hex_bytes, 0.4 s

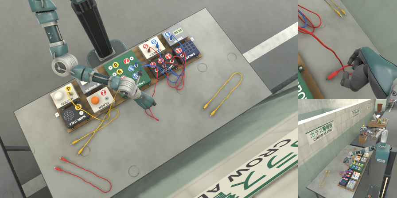R -8 1156 267, 1 100 4, 86 1 -51, 11, tips 18 28 106, 17 66 107, 7 44 74, -10 41 66, -22 40 59. Base. Camera 1187, 0 97 24, 100 0 0

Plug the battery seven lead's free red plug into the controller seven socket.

8EB6FE7A1845909543E1B800800800800800800800800800800800800800800800800800800
